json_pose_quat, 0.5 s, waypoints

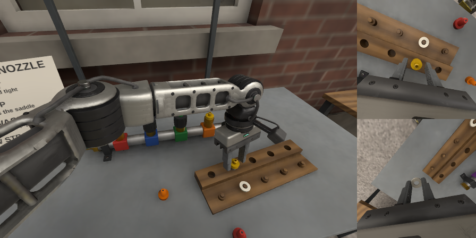R 320 -460 990, 0 0 -100, 41 91 0, 25. L 369 -183 873, -18 -8 -98, -40 91 0, 45. Base. Camera 124 -7 1250, 76 -6 -65, -8 -100 0
{"right": {"position": [0.320, -0.460, 0.990], "rotation": [0.002, 0.209, 0.978, 0.001], "gripper": 0.025}, "left": {"position": [0.369, -0.183, 0.873], "rotation": [0.098, 0.205, -0.974, 0.021], "gripper": 0.045}, "base": [0.000, 0.000, 0.000]}

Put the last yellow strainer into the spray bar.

{"right": {"position": [0.319, -0.460, 0.990], "gripper": 0.023}, "left": {"rotation": [0.098, 0.206, -0.973, 0.022], "gripper": 0.023}}
